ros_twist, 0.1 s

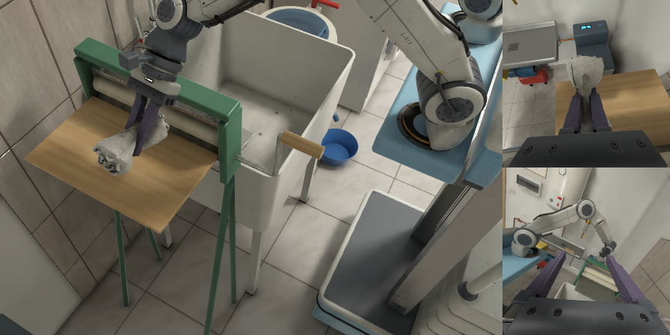R 597 -64 792, -16 98 -7, 93 17 32, 80. L 741 542 553, 5 68 -73, 100 -6 1, 12. Camera 326 888 1185, 26 -53 -81, -87 -49 3

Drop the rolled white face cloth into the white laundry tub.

right_twist: {linear: {x: 0.000, y: 0.000, z: 0.000}, angular: {x: 0.00, y: 0.00, z: 0.00}}
right_gripper: {position: 0.080}
left_twist: {linear: {x: 0.037, y: -0.130, z: 0.137}, angular: {x: 0.15, y: -0.04, z: -0.28}}
left_gripper: {position: 0.007}
